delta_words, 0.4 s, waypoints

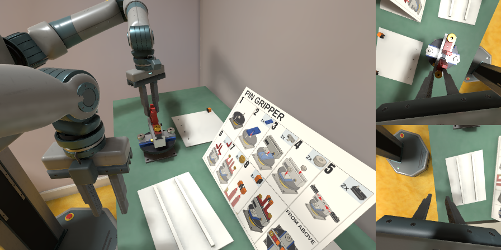R -175 371 258, 0 100 0, 100 0 8, 44. L -150 368 670, 0 100 0, -71 0 -71, 30. Base. Camera 519, -2 55 84, 100 3 0

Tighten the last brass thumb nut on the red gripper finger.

R right 0 L left 1 ccw 63 B500500500
